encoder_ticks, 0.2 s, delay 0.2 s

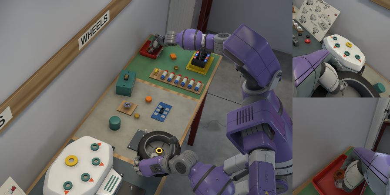R joints 74 65 -58 58 39 -42 103, 589 -623 879, 51 9 -86, 17 -99 0, 15, tips 15 26 124, 15 68 125, 7 45 63, -10 43 56. L joints -19 77 48 131 70 -50 96, 456 296 1058, 34 -72 -61, -77 -58 25, 23, tips 15 -29 123, 20 -65 125, 4 -69 125, -13 -69 121. Torso joints 440. Base. Camera 369 1076 2149, 9 -71 -70, -98 -19 7
2888,2782,1384,2711,2496,1566,3222,15,15,26,124,15,68,125,7,45,63,-10,43,56,1829,2920,2590,3536,2847,1484,3143,23,15,-29,123,20,-65,125,4,-69,125,-13,-69,121,440,0,0,2048

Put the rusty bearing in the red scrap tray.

2888,2782,1383,2710,2497,1566,3221,2,15,26,124,15,68,125,7,45,63,-10,43,56,1830,2923,2595,3532,2863,1477,3141,8,28,-78,93,20,-33,109,4,-50,117,-12,-60,118,440,0,0,2048
